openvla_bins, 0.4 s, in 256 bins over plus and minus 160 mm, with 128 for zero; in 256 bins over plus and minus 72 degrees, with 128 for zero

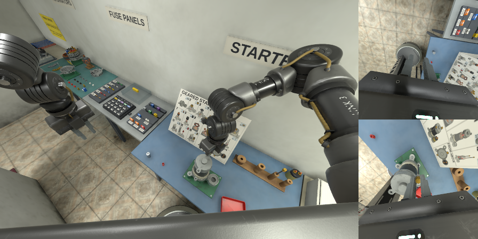R 137 147 608, 0 63 78, 80 -46 38, 12. L -342 51 501, 0 62 78, 65 -59 47, 26. Base. Camera 779, 0 -63 -78

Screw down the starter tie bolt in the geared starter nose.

128 128 129 128 128 128 64 128 128 128 128 128 128 59 128 128 128
